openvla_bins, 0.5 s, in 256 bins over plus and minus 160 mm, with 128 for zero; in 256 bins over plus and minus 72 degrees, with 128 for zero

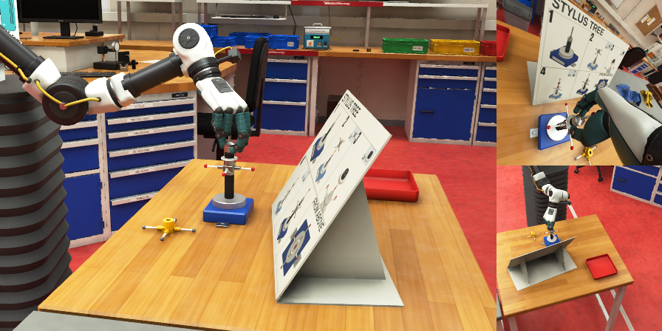R -37 -43 1174, -3 96 28, 69 22 -69, 25, tips 15 27 124, 24 66 125, 6 68 125, -10 41 59, -22 41 53. Base. Camera 437, 2 -96 -28

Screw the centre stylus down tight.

126 128 127 130 27 98 67 128 128 128 128 129 128 128 128 128 128 127 132 129 127 132 128 128 128
